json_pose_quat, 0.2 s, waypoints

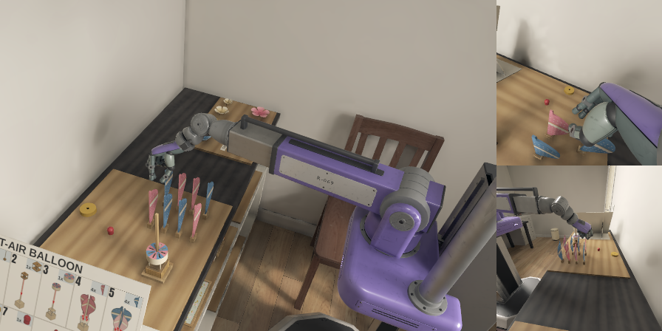R 749 1 183, -2 37 -93, 100 3 -1, 18, tips 15 31 122, 23 64 123, 6 64 123, -9 31 79, -18 32 70. Base. Camera 279 830 1026, 17 -76 -63, -94 -32 13
{"arm": {"position": [0.749, 0.001, 0.183], "rotation": [0.138, -0.686, -0.703, -0.127], "gripper": 0.018, "thumb": [0.015, 0.031, 0.122], "index": [0.023, 0.064, 0.123], "middle": [0.006, 0.064, 0.123], "ring": [-0.009, 0.031, 0.079], "little": [-0.018, 0.032, 0.070]}, "base": [0.000, 0.000, 0.000]}

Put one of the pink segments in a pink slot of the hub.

{"arm": {"position": [0.748, 0.007, 0.168], "gripper": 0.011, "thumb": [0.015, 0.037, 0.120], "index": [0.023, 0.060, 0.122], "middle": [0.006, 0.061, 0.122], "ring": [-0.009, 0.031, 0.077], "little": [-0.018, 0.033, 0.071]}}
